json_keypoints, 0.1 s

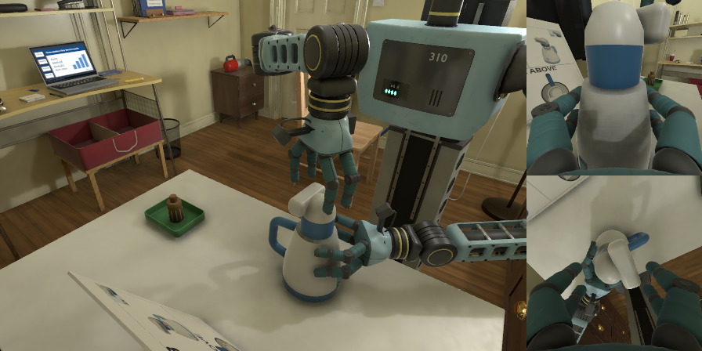R 497 18 227, -1 0 -100, -33 -94 1, 85, tips 18 -51 131, 19 50 131, -19 50 131, -19 -50 131. L 494 27 101, 71 -71 0, -71 -71 -1, 69, tips 19 42 131, 19 -43 131, -19 -56 131, -19 56 131. Base. Camera 882 264 522, -61 -60 -52, -71 71 1
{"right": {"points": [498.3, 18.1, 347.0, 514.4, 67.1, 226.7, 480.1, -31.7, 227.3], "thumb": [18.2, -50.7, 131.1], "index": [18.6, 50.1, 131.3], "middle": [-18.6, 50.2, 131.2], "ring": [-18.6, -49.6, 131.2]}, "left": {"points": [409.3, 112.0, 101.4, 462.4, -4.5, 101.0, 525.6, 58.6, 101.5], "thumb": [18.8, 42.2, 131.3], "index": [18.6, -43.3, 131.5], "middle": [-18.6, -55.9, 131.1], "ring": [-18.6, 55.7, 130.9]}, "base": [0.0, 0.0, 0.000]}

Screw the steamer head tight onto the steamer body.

{"right": {"points": [497.1, 18.4, 324.0, 497.4, 65.8, 203.9, 497.6, -29.7, 204.2], "thumb": [18.1, -45.8, 131.2], "index": [18.6, 46.1, 131.3], "middle": [-18.6, 45.3, 131.2], "ring": [-18.6, -44.6, 131.2]}, "left": {"points": [409.8, 112.1, 101.3, 468.3, 0.9, 101.0, 520.9, 53.5, 101.3], "thumb": [19.4, 15.3, 127.3], "index": [17.6, -2.3, 122.4], "middle": [-19.6, -16.9, 130.1], "ring": [-19.6, 19.8, 130.0]}, "base": [-0.1, 0.0, 0.000]}
